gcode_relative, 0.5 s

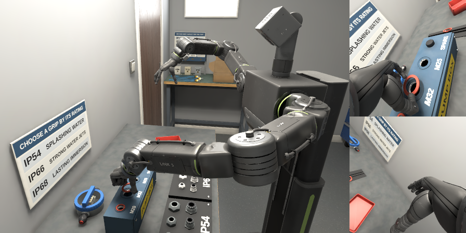R 447 -351 315, 0 0 -100, 100 0 0, 81, tips 13 -10 103, 18 89 104, 3 90 105, -11 90 102, -24 88 86. L 611 163 85, 0 0 -100, -66 75 0, 24, tips 13 -14 90, 14 -64 91, 5 -37 56, -8 -35 50, -18 -34 45. Base. Camera 522 782 590, -10 -92 -38, -99 10 1

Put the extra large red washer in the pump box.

T2 G91 G1 X-0.3 Y-0.7 Z-0.9 A0.1 B0.0 C0.4 S8.8
